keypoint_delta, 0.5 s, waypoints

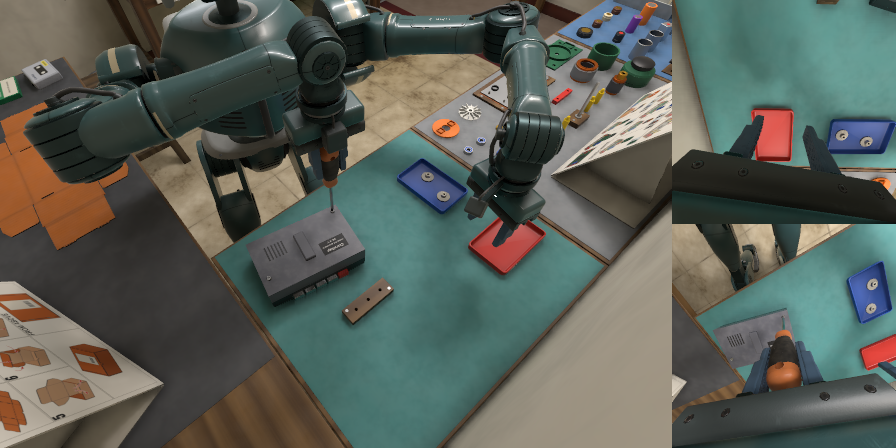R -35 464 433, 1 100 3, 90 -2 43, 32. L 239 564 369, 0 100 0, -46 0 89, 55. Base. Camera 676, -4 83 56, 100 5 0

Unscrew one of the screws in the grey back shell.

R498503498552500509463499504 L500500500 B500500500
